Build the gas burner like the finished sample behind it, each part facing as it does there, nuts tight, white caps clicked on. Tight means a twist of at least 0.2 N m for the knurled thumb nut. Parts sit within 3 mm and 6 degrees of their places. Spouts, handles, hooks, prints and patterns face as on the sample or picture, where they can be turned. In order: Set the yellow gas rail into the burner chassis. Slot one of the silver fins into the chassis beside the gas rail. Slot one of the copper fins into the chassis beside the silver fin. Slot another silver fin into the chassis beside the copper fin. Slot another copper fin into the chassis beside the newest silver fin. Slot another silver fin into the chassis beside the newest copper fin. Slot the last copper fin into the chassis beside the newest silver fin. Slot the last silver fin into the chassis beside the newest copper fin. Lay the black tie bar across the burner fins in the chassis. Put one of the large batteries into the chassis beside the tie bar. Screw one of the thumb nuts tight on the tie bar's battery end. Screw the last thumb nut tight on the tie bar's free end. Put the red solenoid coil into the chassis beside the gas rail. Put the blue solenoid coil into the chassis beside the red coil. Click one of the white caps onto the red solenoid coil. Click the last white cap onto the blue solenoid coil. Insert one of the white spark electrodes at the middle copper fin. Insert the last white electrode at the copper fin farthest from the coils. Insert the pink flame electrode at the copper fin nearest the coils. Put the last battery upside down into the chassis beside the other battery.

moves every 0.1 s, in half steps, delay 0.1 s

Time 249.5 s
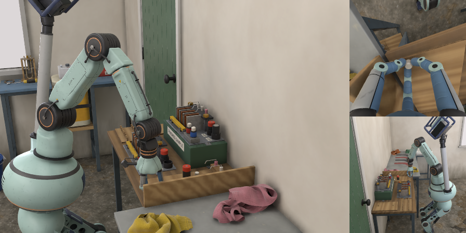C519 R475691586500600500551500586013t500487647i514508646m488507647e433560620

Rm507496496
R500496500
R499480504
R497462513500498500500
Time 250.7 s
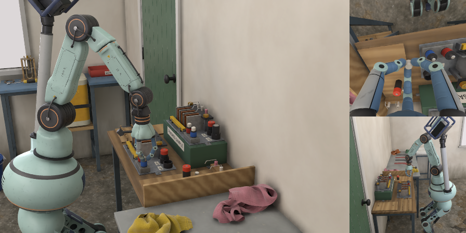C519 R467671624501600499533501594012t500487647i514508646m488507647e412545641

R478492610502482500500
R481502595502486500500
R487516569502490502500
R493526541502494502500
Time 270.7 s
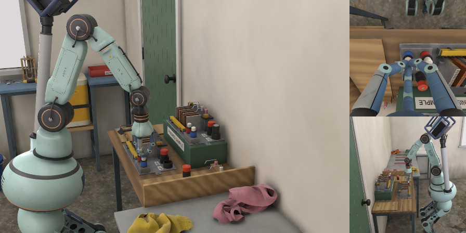C519 R465675637502600500520499598002t500494646i508506648m491506647e411545645

R500520502t500505498i491494495m508494496
R500506502t500497499i498498497m501498498
R500498500t500489500i506503498m494503499
R500492500t500487500i509505499m491505500
hold
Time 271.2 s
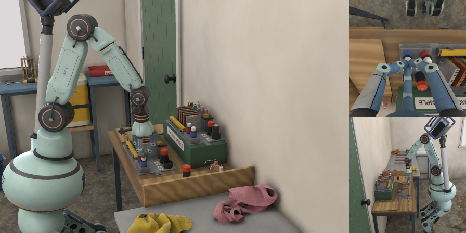C519 R466675638501600500519499598004t500490646i509505646m491505646e411545645

R500500500
R502510500m498501500
R502514500
R500514500
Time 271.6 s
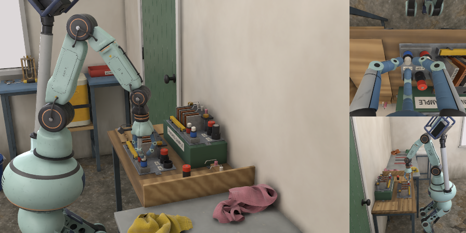C519 R466675638501600501520499598023t500480646i517510647m483510647e411545645

R498514500
R500510500
R500506500
hold
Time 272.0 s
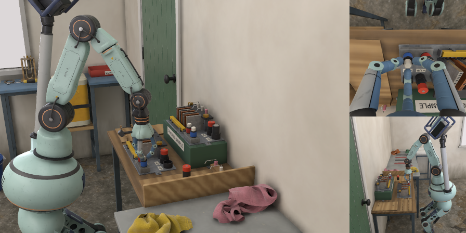C519 R466678638501600501520499598024t500480646i517510647m483510647e414546645

hold
hold
Rt500505500i496497500m504497500
hold
Rt500505500i495497500m504498500
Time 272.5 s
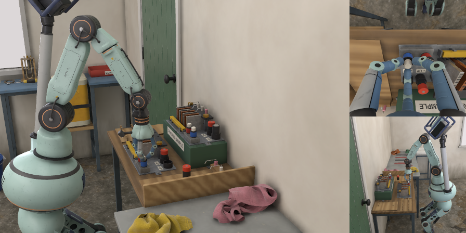C519 R466678638501600501519499598020t500483647i516509647m484509647e414546645

Rt500505500i495497500m505498500
Rt500501499i498499499m502499499
Rt500504498i494497497m506497497
Rt500504497i494496496m506496496
R500500500m505497497
R500498500
R500496500i495497497
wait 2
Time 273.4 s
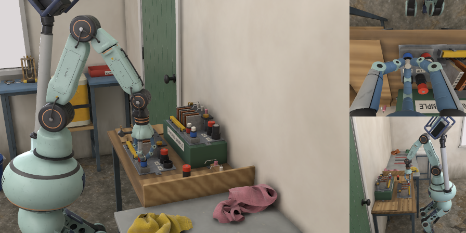C519 R466678638501600501520499598014t500485646i513507647m487507646e414546645

R500496500t500503499i496498498m504498498
Rt500501499i499499499m501499499
R500494500t500499500i501500500m499501500
R500488500t500497500i503502500m497502500
R504474499t500495500i504503500m496503500
R512462497500498500500t500491500i508505500m492504500
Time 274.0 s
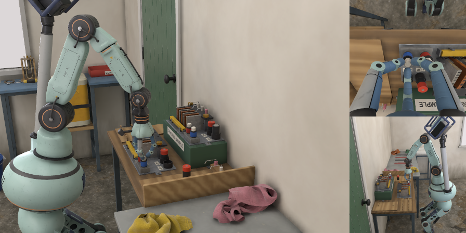C519 R466676638501600501519499598019t500483646i515508647m485509646e412546645

R539462491
R570466484500496502500
R602478479498494502500m498501500
R621488474498494500500
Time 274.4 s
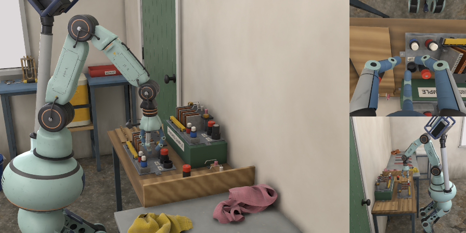C519 R477668635500600501517499599035t500475646i522513647m478512646e412546645

R629494472500494498500
R631498470500494498500
R631502470500494500500
R631506472500494500500
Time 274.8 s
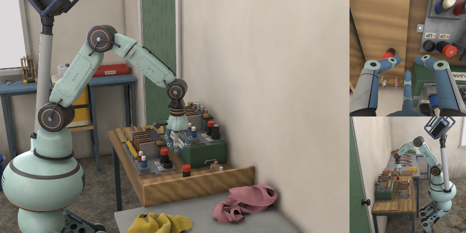C519 R505666629499600500512500599035t500475646i523513647m478512646e431555641

R631512472500494498500
R625516473499494496500
R612520476
R596526480500496498500
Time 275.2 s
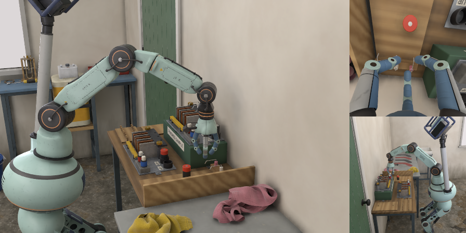C519 R533669623499600500508500600035t500475646i523513647m477512646e450574636

R567532487
R541534491500498498500
R519524496
R506514499
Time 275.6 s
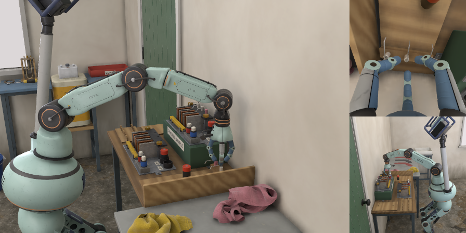C519 R545675620499600500506500600035t500475646i523513647m477512646e462592633

hold
R500502502
hold
hold
R500512500502496500500t500504500i495497500m504498500
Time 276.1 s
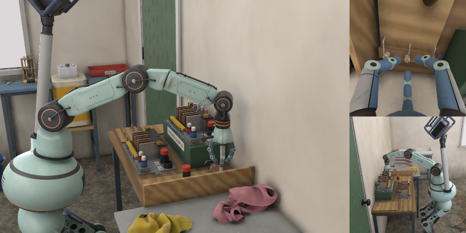C519 R546676620500600500506500600035t500475646i523513647m477512646e463594633

R500522498502494500500
R500528498500494500500t500504500i495497500m504498500
R500526500500496498500t500504500i495497500m504498500
R500520500t500504500i495497500m504498500
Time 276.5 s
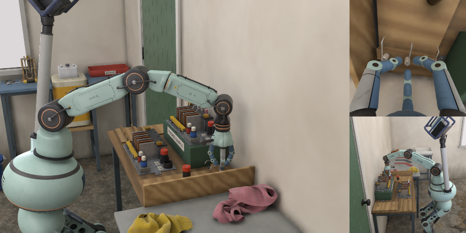C519 R546680620500600500503500600027t500478646i518510647m481511647e463595633

R500514500t500504500i495497500m504498500
Rt500504500i495497500m504498500
Rt500504500i495497500m504498500
Rt500504500i495497499m504498500
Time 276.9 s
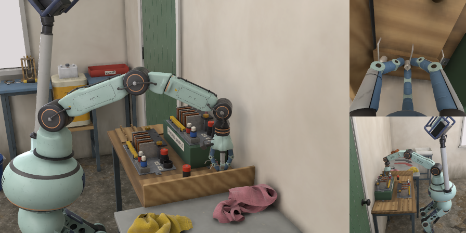C519 R546684620501600500502500600016t500483646i513507647m485508647e463596633

Rt500502500i499499499m505497500
Rt500499500m502499500
Rt500504498i493496496m505497497
Rt500508496i488493494m509495494
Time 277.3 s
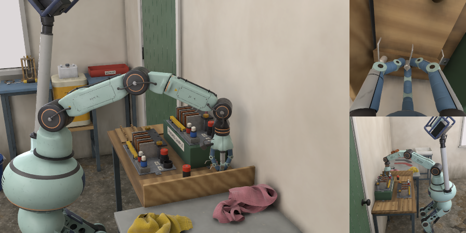C519 R546684620501600500502500600012t500485647i511506647m488507647e463596633

Rt500509496
hold
R500498500
R500492500
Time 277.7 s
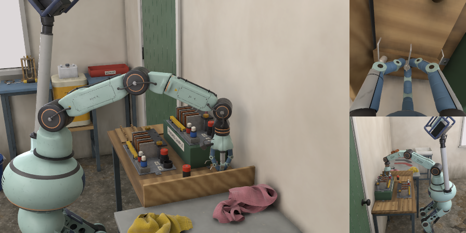C519 R546684620501600500502500600009t500486646i510505647m489506646e463596633

R500474500
R500456500
R498432502
R494410508
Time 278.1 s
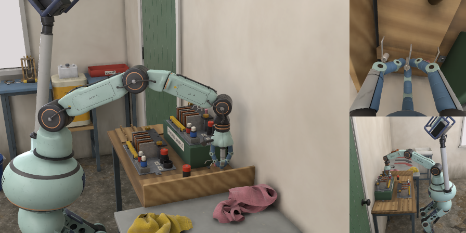C519 R546678620501600500502500600009t500486646i510505647m489506646e462593633

R482398519
R470398531
R459410546m509494495
R449426557t500510495i488493493m510493494
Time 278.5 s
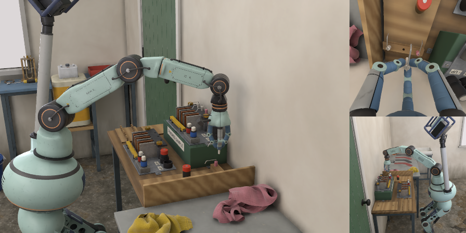C519 R542657624501600500502500600009t500486646i510505647m489506646e456582636

R436442570500498502500t500508496i490494494m509494495
R425452583t500510495i488493493m510494494
R419468586i487492492m512493493
R418480591500500500500t500511495
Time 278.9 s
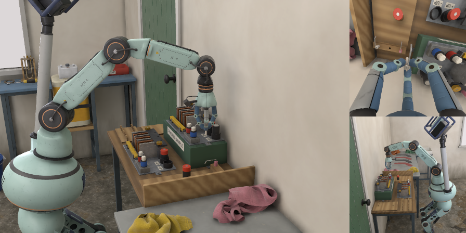C519 R528643639501600500501500600009t500486646i509505647m489506646e442565643

R415490593m512492493
R414498591
R414504591
R417510593502498502500
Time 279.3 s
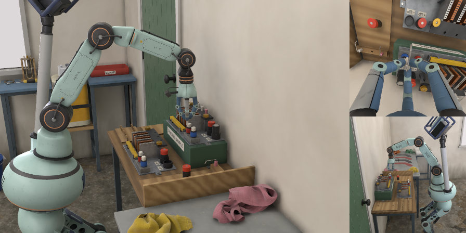C519 R509641659502600500501500600008t500486646i509505647m489506646e426553650

R415518593
R420528588
R428538580500500500500
R436550570
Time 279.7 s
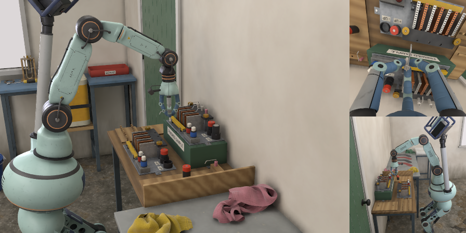C519 R491645680502600500500500600008t500486646i509505647m489506646e415547654

R450560552
R466566539502498502500
R480560521
R492548508
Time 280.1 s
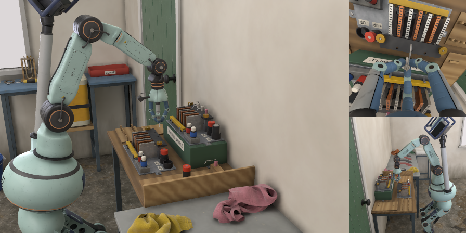C519 R479658692502600500500500600008t500486646i509505647m489506646e414548658

R497530503t500509496i489492494m510493494
R498514500500500500500t500508496i491493495m508494495
R500506500
R500504500
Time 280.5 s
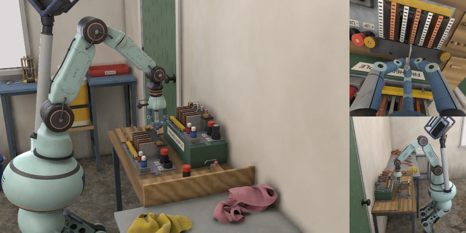C519 R478665693502600500500500600009t500486646i510505647m489506646e417550660

hold
hold
hold
R502502502
R502506502498504502500
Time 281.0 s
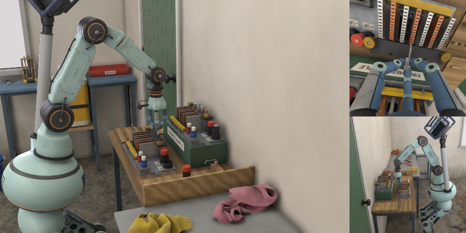C519 R478666693502600500500500600009t500486646i510505647m489506646e417550660

R501510504497506505500
R501510504499504504500
R500510502498504502500
R500512502
